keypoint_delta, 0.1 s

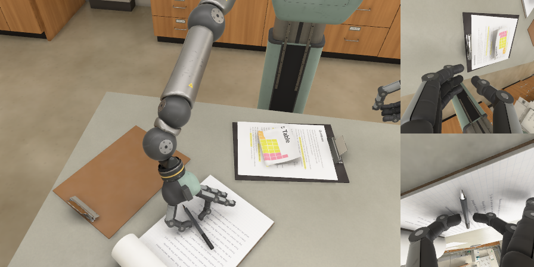R -11 767 416, 35 86 -37, 84 -11 53, 19, tips 0 -20 129, 23 103 129, 0 17 131, -23 100 131. L 499 624 682, -47 88 11, -86 -48 18, 15, tips 0 17 145, 23 -15 147, 0 -15 147, -23 -15 147. Camera 781, 0 73 69, 100 0 0

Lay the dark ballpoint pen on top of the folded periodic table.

R500500500504499503496500498t500504500i500500500m500496500r500503498 L500500500504502499496498501t500500500i500500500m500500500r500500500
